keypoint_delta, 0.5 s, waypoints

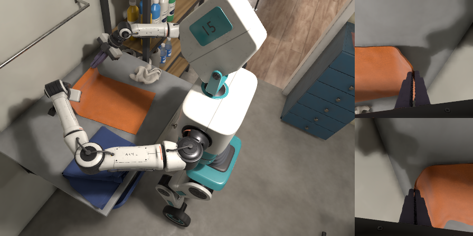R -321 931 908, -63 75 -19, 64 36 -67, 2. L -387 930 694, -13 84 53, -98 -18 4, 6. Base. Camera 1201, 10 83 55, 99 -12 0

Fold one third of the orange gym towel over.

R537480487507504493505504506 L542479492489500498495508488 B500500500
